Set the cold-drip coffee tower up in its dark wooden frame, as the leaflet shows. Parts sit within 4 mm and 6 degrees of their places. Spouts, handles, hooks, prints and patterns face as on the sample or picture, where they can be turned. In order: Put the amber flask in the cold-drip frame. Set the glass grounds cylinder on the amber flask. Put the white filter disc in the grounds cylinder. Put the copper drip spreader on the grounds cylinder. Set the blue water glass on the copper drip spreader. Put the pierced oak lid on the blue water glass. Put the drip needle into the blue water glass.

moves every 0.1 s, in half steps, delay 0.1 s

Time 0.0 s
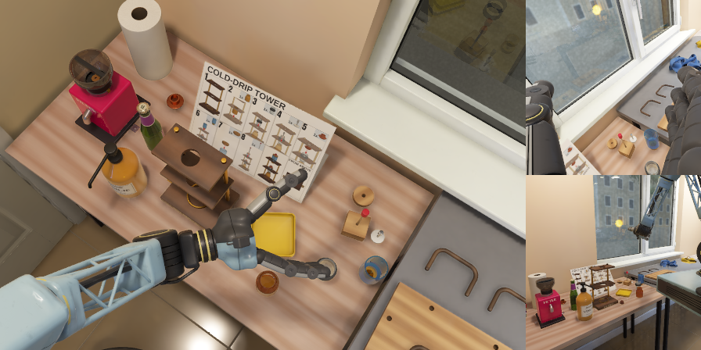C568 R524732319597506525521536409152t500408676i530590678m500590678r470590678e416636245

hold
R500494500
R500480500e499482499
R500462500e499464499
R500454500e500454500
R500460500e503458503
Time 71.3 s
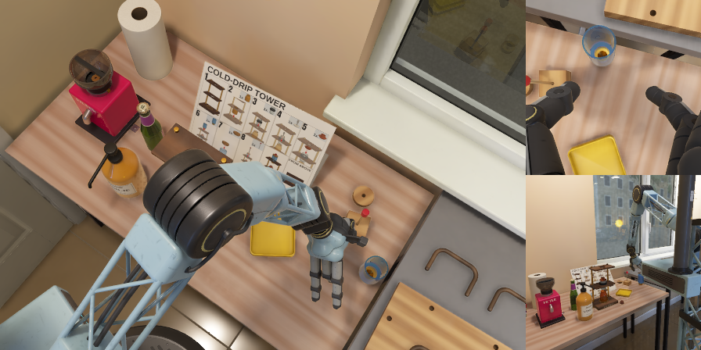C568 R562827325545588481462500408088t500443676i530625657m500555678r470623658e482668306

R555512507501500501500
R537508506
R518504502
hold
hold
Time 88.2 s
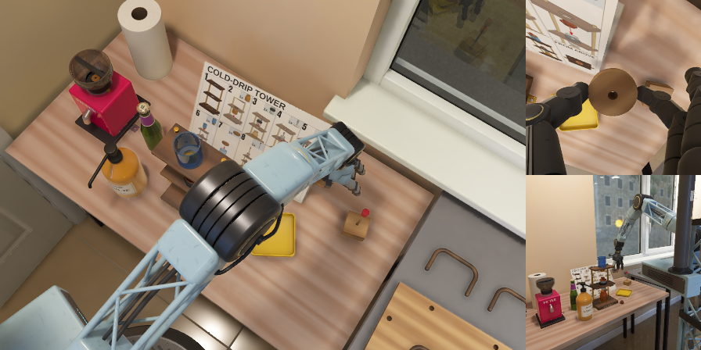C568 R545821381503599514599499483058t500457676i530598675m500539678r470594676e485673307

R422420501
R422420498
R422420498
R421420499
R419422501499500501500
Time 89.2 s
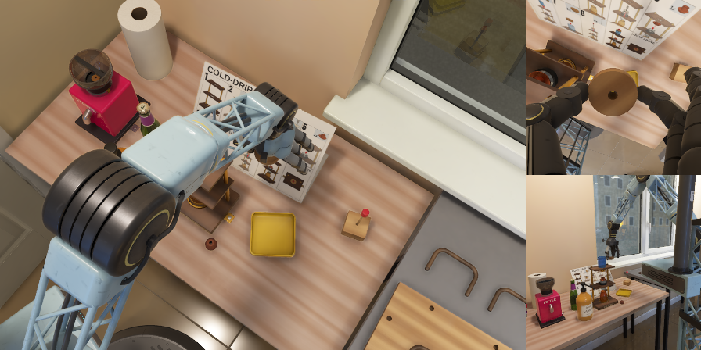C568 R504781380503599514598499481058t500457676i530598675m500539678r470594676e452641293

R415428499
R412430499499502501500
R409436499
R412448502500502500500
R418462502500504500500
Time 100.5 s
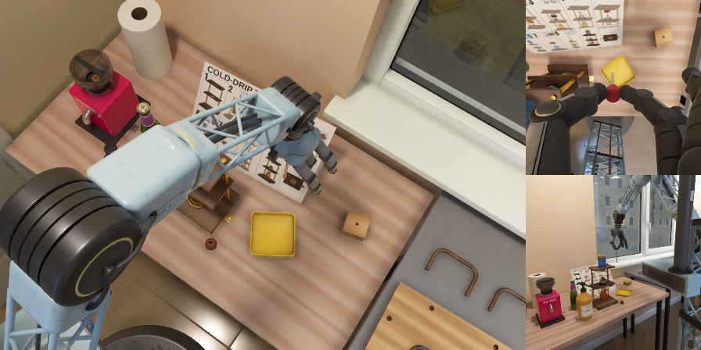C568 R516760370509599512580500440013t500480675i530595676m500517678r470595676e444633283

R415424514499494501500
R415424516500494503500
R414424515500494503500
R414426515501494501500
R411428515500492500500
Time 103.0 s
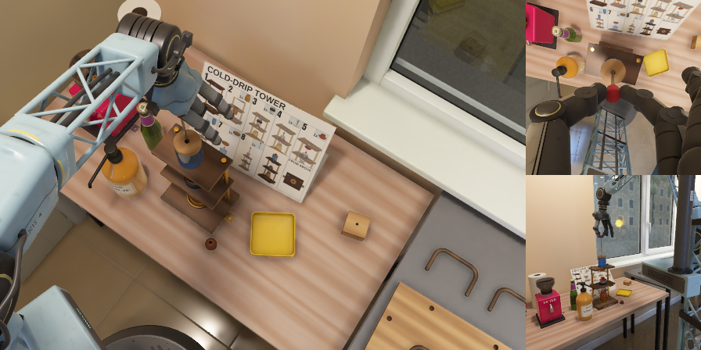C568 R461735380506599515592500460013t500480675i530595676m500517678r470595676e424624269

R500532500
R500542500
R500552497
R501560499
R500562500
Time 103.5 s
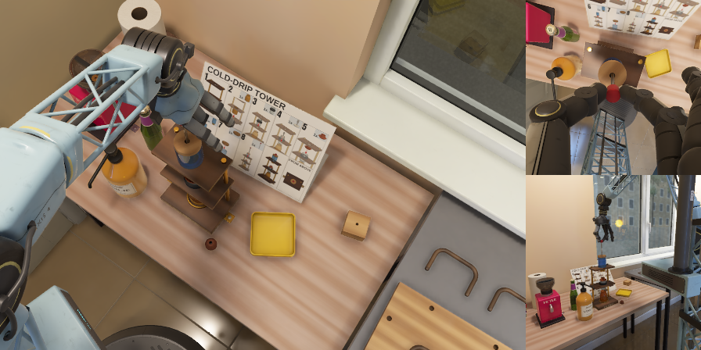C568 R461744380506599515592500460013t500480675i530595676m500517678r470595676e425625272

R500562500
R499560499
R500556497
R500546497
R501536499
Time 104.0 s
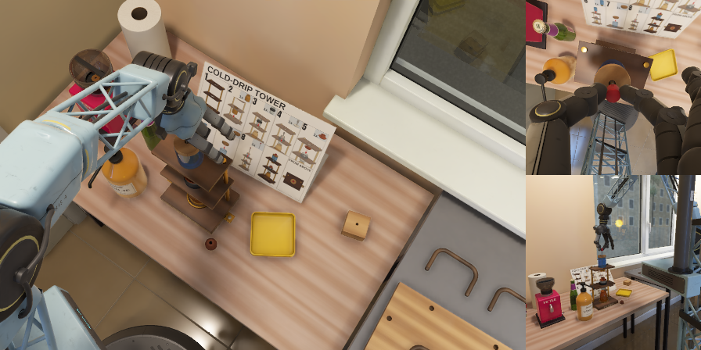C568 R461761380506599515592500460013t500480675i530595676m500517678r470595676e427628280

R500526497
R500518497
R500510500
hold
hold
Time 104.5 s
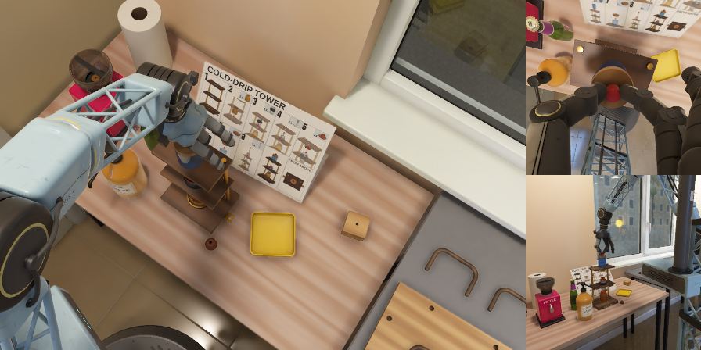C568 R461767380506599515592501460013t500480675i530595676m500517678r470595676e428629282

hold
hold
hold
R500498500t500505498m500491496
R501496499t500500501m500499500
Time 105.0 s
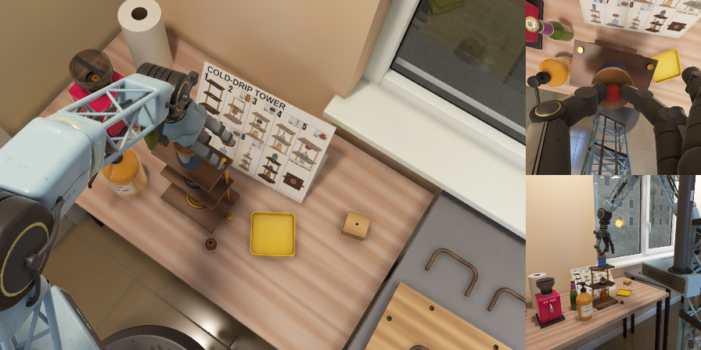C568 R461767380506599515592500460013t500480675i530595676m500517678r470595676e428629283

Rt500499500m500501500
hold
Rt500499499m500501499
Rm500501500
Rt500495500i500502499m500505500r500502499
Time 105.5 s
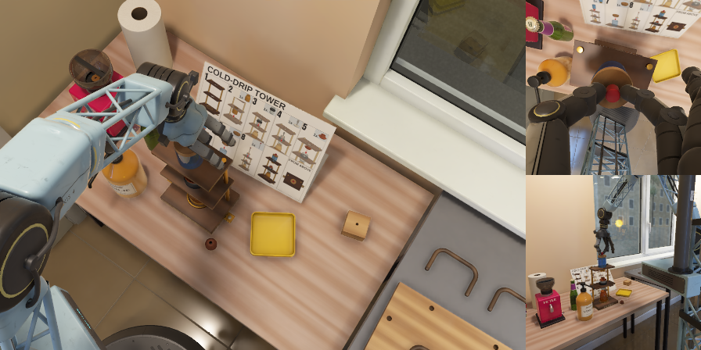C568 R461766380506599515592500460017t500478676i530595676m500519678r470595676e428629282

R499498499t500490500i500515492m500509500r500515492
R500496500i500517491m500509500r500517491
R500490500t500494500i500516490r500516490
R500480500t500498500i500516489r500515489
R497470497i500513490r500513490
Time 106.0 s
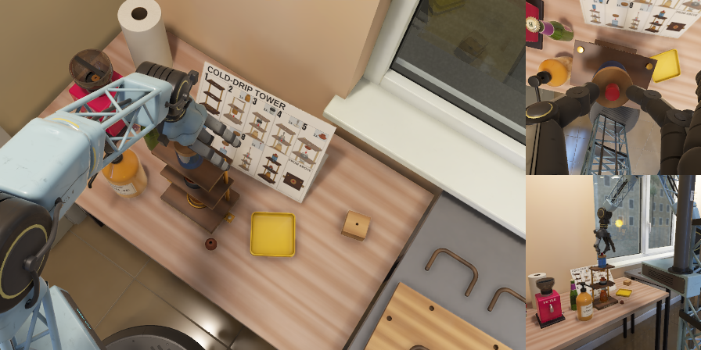C568 R461765380506599515592500460036t500469676i530612667m500528678r470612667e427629281

R493464487i500510492r500509493
R490460476t500498500m500502500r500506496
R483452460t500495500i500504496m500506500
R478446449t500492500m500509500
R475448446t500490500m500510500
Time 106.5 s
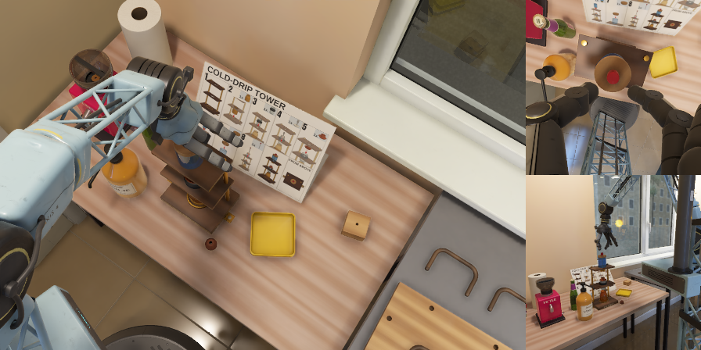C568 R459755374506599515592500460042t500466676i530622660m500532678r470625657e424624269

R478454452i500505496
R483466463
R489478474i500503497
R494490486
hold
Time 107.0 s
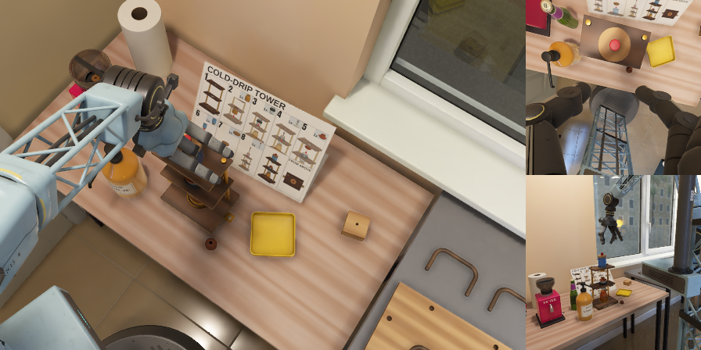C568 R454745364506599516592501460059t500458676i530625657m500540678r470625657e420621258

hold
hold
hold
hold
hold
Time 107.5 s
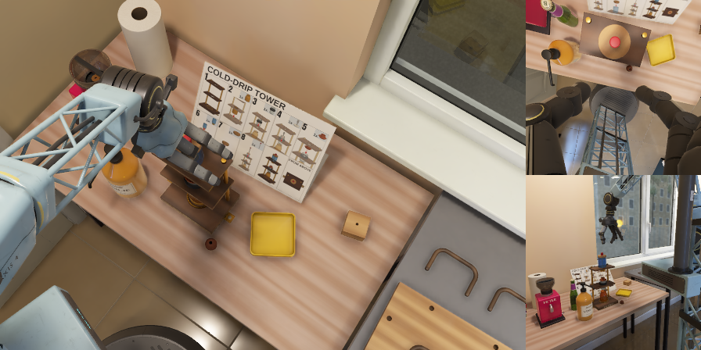C568 R454745364506599515592500460059t500458676i530625657m500540678r470625657e420621258

hold
hold
hold
hold
hold
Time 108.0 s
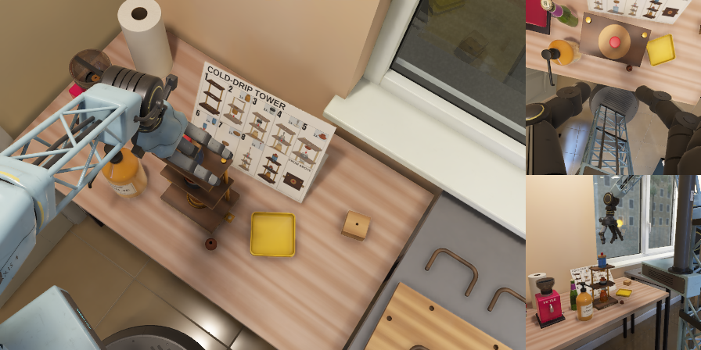C568 R454745364506599515592500460059t500458676i530625657m500540678r470625657e420621258

done
